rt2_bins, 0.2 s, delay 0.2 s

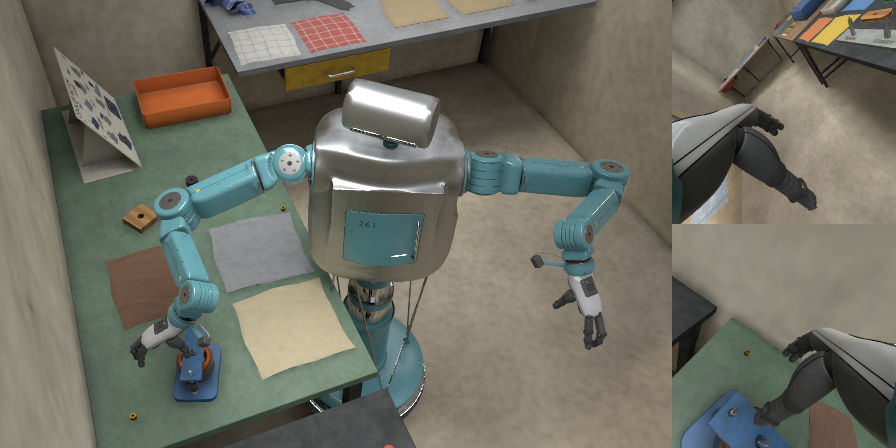R 461 -513 163, 0 0 -100, 22 -97 0, 90, tips 15 -6 124, 21 99 125, 4 99 125. L 400 430 282, 0 0 -100, -88 -47 0, 96, tips 15 12 123, 21 -106 124, 4 -106 125. Base. Camera 1261 -132 1512, -68 1 -73, -3 100 3

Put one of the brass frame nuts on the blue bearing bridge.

0 143 112 119 128 128 141 15 128 128 128 128 128 128 128 128 128 128 128 128 128 128 128 0 128 128 128 128 128 128 128 128 128 128 128 128
